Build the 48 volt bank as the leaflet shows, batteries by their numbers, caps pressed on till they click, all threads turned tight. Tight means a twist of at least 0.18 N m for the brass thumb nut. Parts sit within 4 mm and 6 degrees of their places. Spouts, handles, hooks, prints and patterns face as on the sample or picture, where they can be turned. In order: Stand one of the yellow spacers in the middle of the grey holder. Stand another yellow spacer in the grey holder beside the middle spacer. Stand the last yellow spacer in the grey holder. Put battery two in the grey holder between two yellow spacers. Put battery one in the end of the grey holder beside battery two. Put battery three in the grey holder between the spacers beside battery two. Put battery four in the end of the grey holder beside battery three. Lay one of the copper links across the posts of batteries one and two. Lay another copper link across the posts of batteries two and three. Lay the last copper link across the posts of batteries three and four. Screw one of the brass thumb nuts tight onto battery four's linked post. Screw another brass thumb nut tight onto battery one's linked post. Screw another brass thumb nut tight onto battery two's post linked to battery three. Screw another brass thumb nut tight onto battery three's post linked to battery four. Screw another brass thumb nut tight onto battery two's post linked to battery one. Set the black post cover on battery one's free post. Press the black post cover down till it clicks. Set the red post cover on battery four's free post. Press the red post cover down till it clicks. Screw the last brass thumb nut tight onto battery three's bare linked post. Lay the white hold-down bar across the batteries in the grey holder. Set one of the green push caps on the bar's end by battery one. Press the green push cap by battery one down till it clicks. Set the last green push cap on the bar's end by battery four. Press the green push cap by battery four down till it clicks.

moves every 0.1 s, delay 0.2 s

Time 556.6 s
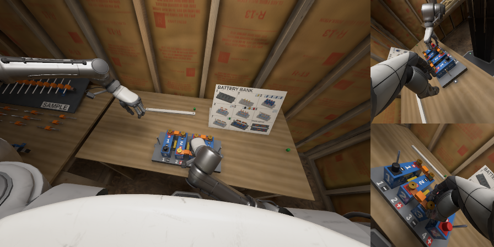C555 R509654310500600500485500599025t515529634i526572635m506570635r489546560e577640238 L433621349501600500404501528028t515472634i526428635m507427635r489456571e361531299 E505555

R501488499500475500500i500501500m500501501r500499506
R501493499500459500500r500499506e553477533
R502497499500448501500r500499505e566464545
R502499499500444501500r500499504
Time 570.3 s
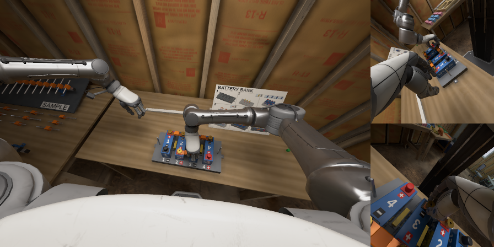C555 R509655310500600500483500401015t516535634i524567635m505566634r489543566e592589309 L433621349501600500404501528028t515472634i526428635m507427635r489456571e361531298 E505555

R501499497500554501500t503534485i494487495m500487494r500501497
R501499497500554501500t502526490i492492497m502493497r500501497
R500500497500554501500t501518494i495494498m501496498r500501497e528530450
R499500496500554500500t500511497i496495498m500498498
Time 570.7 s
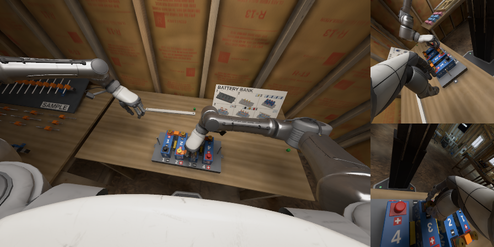C555 R509655310500600501420501440013t516535634i529565635m506564635r489544563e609595295 L433621349501600500404501528028t515472634i526428635m507427635r489456571e361531298 E505555

R499500497500555500500t500508498i497496499m500500499r500501499e504549438
R498500497500555500500t500508498r500502499
R498500497500555500500t500515496i497490497m501497498r500501500
R499500498500554500500t502525491i497486495m500492496r500500501
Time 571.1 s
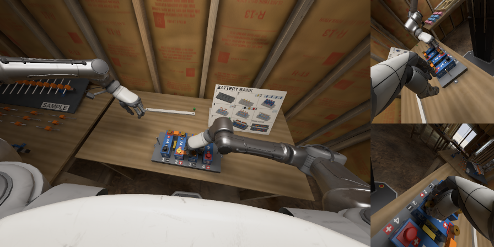C555 R509655310500600500401500512016t516534634i527568635m506565634r489546560e612613270 L433621349501600500404500528028t515472634i526428635m507427635r489456571e361531298 E505555

R499500498501554499500t503533486i497484493m500487494
R499500498501554499500t503533486
R499500499501555499500t503533486r500501500
R500499499500544499500t501517494i498492497m500493497
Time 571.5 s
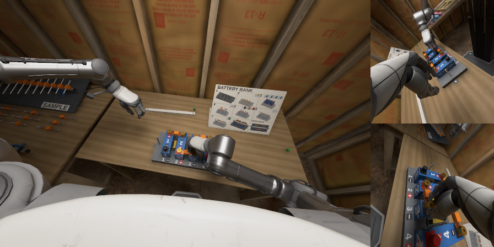C555 R508655310500600499430500571016t516534634i526566635m506565634r489546561e600629252 L433621349500600500404500528028t515472634i526428635m507427635r489456571e361531299 E505555

R500499499500525500500t500499500i499500500m500501500r500499500
R500499499501510500500r500499500
Rt500499500i500501500m500501500
Rm500501500
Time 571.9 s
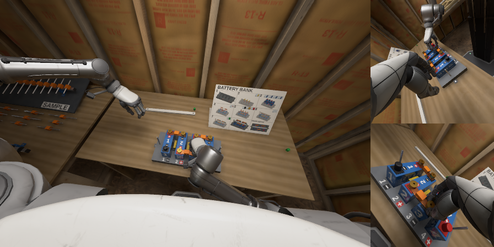C555 R509655311500600499482501598017t516534634i527567635m506566634r489547561e578639238 L433621350501600500404501528028t515472634i526428635m507427635r489456571e362532299 E505555

Rt500500499i500501500m500502500
Rt500497500i500504500m500505500
Rt499496500
Rt500497500
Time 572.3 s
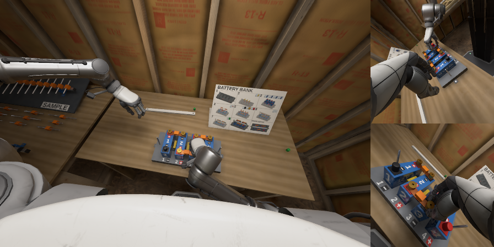C555 R509655310500600500484500599021t515531634i527569635m506568634r489546561e577640237 L433621349501600500404500528028t515472634i526428635m507427635r489456571e361532299 E505555

R501496499500496500500i499501500r500499504
R501489499500488500500r500499506
R501488499500475500500r500499506
R501493500500459500500m500501500r500499506
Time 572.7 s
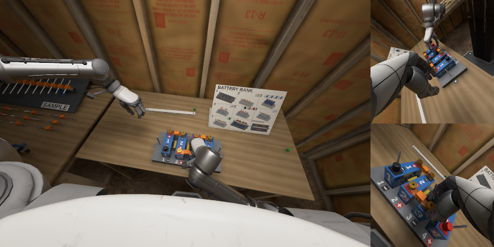C555 R509654310500600500480500598028t515528634i526572635m507572634r489545563e579639239 L433621349501600500404501528028t515472634i526428635m507427635r489456571e362532299 E505555

R501498500500448500500m500501501
R502498499500444501500r500499503
R502498498499444501500
R501498498499445501500i500501500r500500501
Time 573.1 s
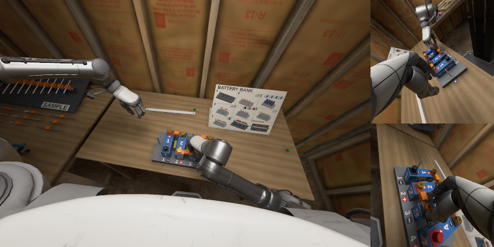C555 R508652311501600501435500576028t515528634i526572635m507573635r489544570e595632250 L433621349501600500404501528028t515472634i526428635m507427635r489456571e362532299 E505555

R500499499499445501500
R501499499498445501500
R501498500498445500500e494448565
R501498500499445500500
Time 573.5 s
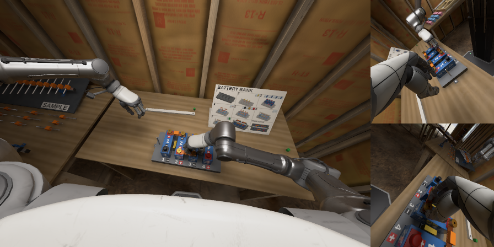C555 R508652310501600502400501507029t515528634i526573635m507573635r489543571e612610275 L433621349500600500404500528028t515472634i526428635m507427635r489456571e361531299 E505555

R500498499499444501500
R500498499498444500500e460477545
R500498499499444499500
R500499498499444499500
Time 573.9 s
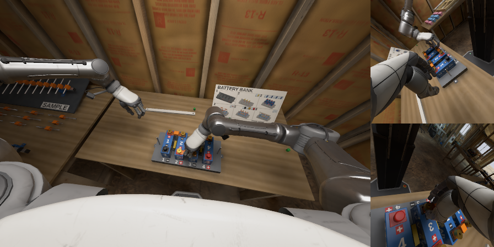C555 R508652310500600502425501433029t515528634i526573635m507573635r489544571e606592299 L433621349500600500404500529028t515472634i526428635m507427635r489456571e361531298 E505555

R501499498499444499500
R501499499499444499500
R501502499500452499500
R501508499500465499500e469493512
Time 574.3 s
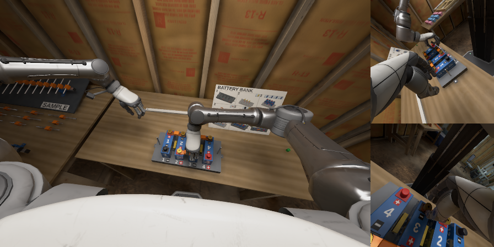C555 R509651310499600500506500400029t515528634i526573635m507573635r489544571e584584315 L433621349500600500404500528028t515472634i526428635m507427635r489456571e361531298 E505555

R502510498500479499500t500502501i500498501m500496500e479492509
R502507499t501504501i500496501m500495500
Rt501504500i500495500m500495500
Rt501506500i500494500m500495500
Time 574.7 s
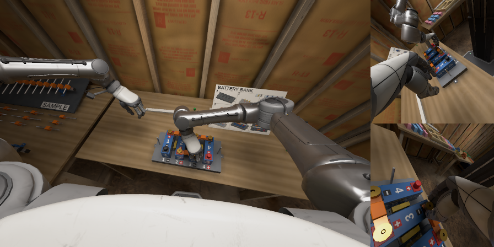C555 R509654310499600499547500412028t515528634i526573635m507572635r489544571e576582319 L433621349501600500404501528028t515472634i526428635m507427635r489456571e362531298 E505555

Rt501514496i499493498m500495498r500500499
Rt504534486i497485494m499486492r500500497
R501500498500511500500t507549472i496477489m499478487
R501499498500531500500t506546475i497478490r500500497
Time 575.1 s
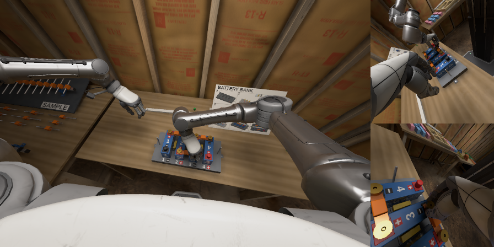C555 R509655310500600500548500412019t515532635i526566635m507567635r489544571e575582319 L433621349501600500404501528028t515472634i526428635m507427635r489456571e361531298 E505555

R501499497500547500500t507549472i496475489m499476487r500500497
R501499497500553501500t506547474i495477490r500500497
R502499497500554501500t505543477i493481492m498480490r500500497
R502498497500554501500t504536483i493485494m500487494r500501497
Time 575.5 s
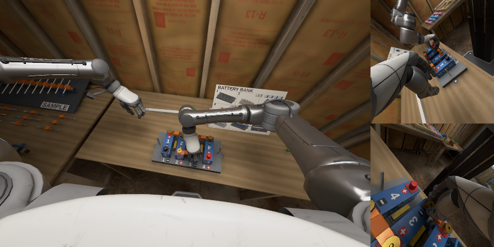C555 R509655310500600500503500400012t516535634i531563634m506564634r489544566e588586313 L433621349501600500404501528028t515472634i526428635m507427635r489456571e362531298 E505555

R501499497500554500500t503529488i497486495m501491496r500501497
R502499497500554500500t502521493i496490497m500494497r500501497
R501499497500554501500t501515496i497493498m500497499r500501497
R500500498500555501500t501512496i498495498
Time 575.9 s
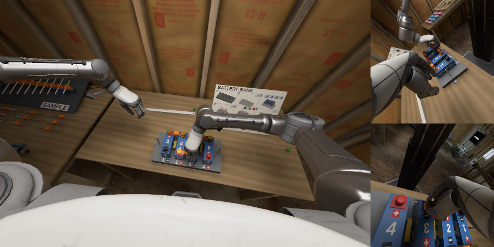C555 R509655310501600500433501426015t516535634i527566635m506564634r489545563e605592300 L433621349501600500404501528028t515472634i526428635m507427635r489456571e361531298 E505555

R499500499500555501500t501512496m499497498r500501499
R499501500500555500500t501513496r500501499e506549438
R498501500501556499500t501519494i498492497m499493496r500501500
R498501499501556499500t503529489i497486495m499487494r500500501
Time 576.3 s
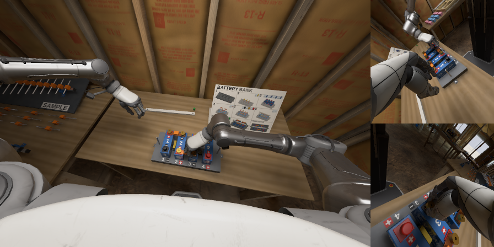C555 R508655310500600500402500483017t516533634i526566635m507566636r489546560e613601286 L432621349500600500404500528028t515472634i526428635m507427635r489456571e360532299 E505555

R499501499500555499500t505541480i496479492m499481491
R500500500500555499500t506544477i496478491m499479489
R500500500501555499500t505543477i496480491m500480489r500501500
R501500500501555499500t505540480i496481492m503483491r500501499
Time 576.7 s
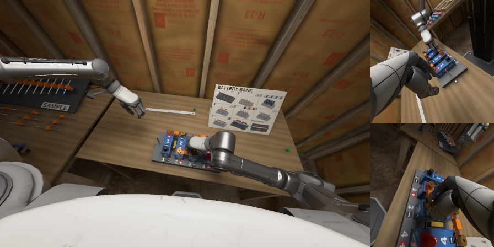C555 R508655310500600499423500564014t516535634i526565635m505565635r489546561e600628253 L433621349501600500404500528028t515472634i526428635m507427635r489456571e361532299 E505555

R501499501501544499500t502521492i498490496m504492496
R501499500501525499500t500499500i500499500m499499500r500499500
R501499500501510499500t500499500i499500500m498499500
Rt500499500m499500500
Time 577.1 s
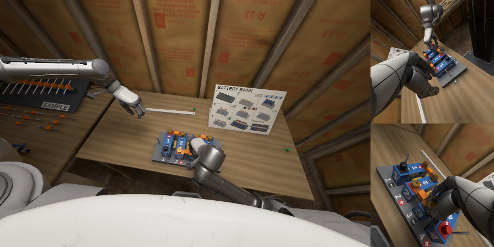C555 R509655311499600499476501597014t516535633i527565635m505565635r489547560e582639240 L433621350501600500404501528028t515472634i526428635m507427635r489456571e362532300 E505555

Ri499501500m499501500
Rt500500499
Rt500497500i500504500m499504500
Ri500504499
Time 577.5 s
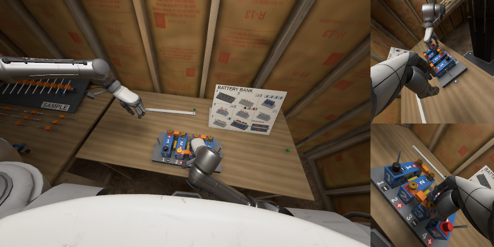C555 R509655310500600500484500599019t516532634i526567635m502566635r489546561e578640238 L433621349501600500404501529028t515472634i526428635m507427635r489456571e362532299 E505555

hold
R501496499500496500500m501502500r500499502
R501490499500488500500i500501501m503502500r500499506
R501488499500475500500m504503500r500498507e532489524
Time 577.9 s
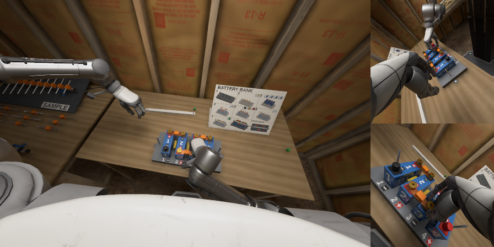C555 R509655310500600500484500599025t515529634i526571634m501569635r489546561e578640238 L433621349501600500404501528028t515472634i526428635m507427635r489456571e361532299 E505555

R501492499500459500500r500499506e553477536
R501497499500448500500i499500500m502501500r500499505
R502499499499445501500
R501499499499445501500i500501500m501500500
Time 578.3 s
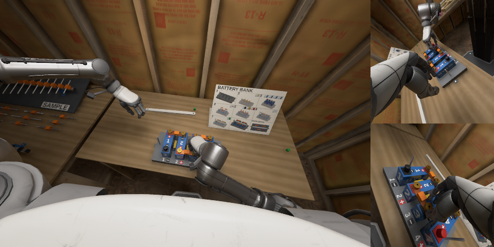C555 R509652310502600500443501582027t515529634i526572635m505572635r489544568e597631252 L433621349501600500404501528028t515472634i526428635m507427635r489456571e362532299 E505555

R501498499499444501500r500500501
R501498499499444501500
R501499499498445501500e510442566
R501499499498445501500
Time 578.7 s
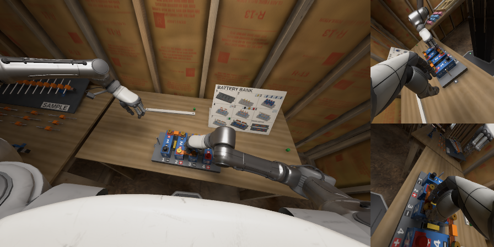C555 R508652310502600501401502516028t515529634i526573635m506572635r489543571e613608277 L433621349500600500404500528028t515472634i526428635m507427635r489456571e361532299 E505555

R500498499498445501500e478459557
R500497500499445501500
R500498499499444500500
R500499498499444499500
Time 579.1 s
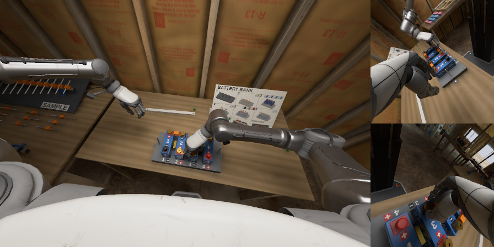C555 R509652310501600501414501450028t515529634i526573635m506572635r489543571e610594295 L433621349500600500404500528028t515472634i526428635m507427635r489456571e361531298 E505555

R500499499499444499500
R501499499499444499500
R501499499499444499500
R501502498500452499500
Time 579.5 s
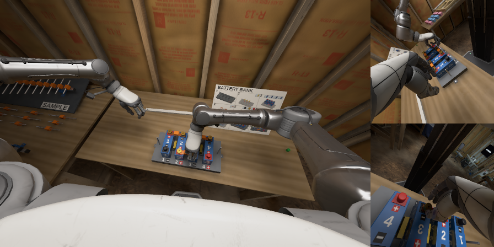C555 R509652310499600501486501401028t515529634i526573635m506572635r489543571e588584314 L433621349500600500404500528028t515472634i526428635m507427635r489456571e361531298 E505555

R501508498500465499500
R501510499500479499500t500502500i500496500m500498500
R501506499t501504500i500495500m500496500
R501502499t500499500i500495500
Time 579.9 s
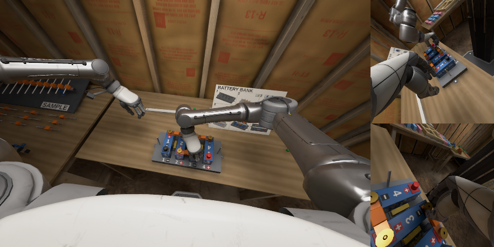C555 R509653309499600500541500409028t515529634i526573635m506572635r489543571e578582318 L433621349501600500404501528028t515472634i526428635m507427635r489456571e362531298 E505555

R501500499501500500500i500495500m500496500
R501500499t500499500i500499500m500499501
Rt501516496i498493498m500495498r500500499
R501500499500511500500t504537486i497483493m499485493r500500497
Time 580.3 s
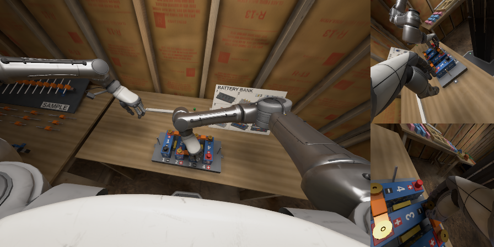C555 R509655310500600500548500412023t515529634i526567636m506568635r489543571e575583318 L433621349501600500404501529028t515472634i526428635m507427635r489456571e361531298 E505555

R501500499500532500500t506546477i496477490m499480489
R501499498500547500500t506544477r500500497
R502499497500553501500t506547473i495475488m500480489r500500497
R502499497500554501500t506547472i495473487m500480488r500500497
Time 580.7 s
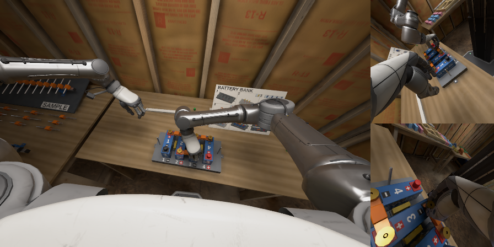C555 R509655310500600500530500405015t516534633i526566635m505564634r489543569e580584317 L433621349501600500404501528028t515472634i526428635m507427635r489456571e362531298 E505555

R501499497500554501500t506545474i495475488m500481489r500500497
R502499497500553501500t504540479i494479490m499483491r500501497
R501499497500554501500t503535483i497482492m499487493r500501497
R499499498500554501500t503533485i500480492m502488494r500501497
